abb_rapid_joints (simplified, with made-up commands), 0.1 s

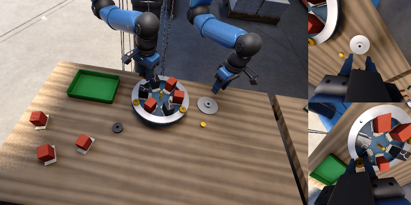R joints -35 1 111 0 -111 -103, 367 -13 166, 0 0 -100, 67 75 1, 29. L joints 16 0 108 0 -108 -168, 418 310 147, 0 0 -100, -47 88 0, 40. Torso joints 825. Base. Camera 838 -37 673, -54 9 -83, 4 100 8
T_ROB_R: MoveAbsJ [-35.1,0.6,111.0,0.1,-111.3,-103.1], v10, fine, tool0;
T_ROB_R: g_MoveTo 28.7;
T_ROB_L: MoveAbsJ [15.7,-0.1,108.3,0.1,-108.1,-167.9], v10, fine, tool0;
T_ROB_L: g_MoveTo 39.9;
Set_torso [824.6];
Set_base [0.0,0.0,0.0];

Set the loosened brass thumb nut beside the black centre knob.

T_ROB_R: MoveAbsJ [-28.1,1.2,109.7,-0.1,-111.1,-84.2], v300, fine, tool0;
T_ROB_R: g_MoveTo 17.3;
T_ROB_L: MoveAbsJ [15.7,0.0,108.2,0.0,-108.1,-167.9], v10, fine, tool0;
Set_base [0.1,0.2,0.0];
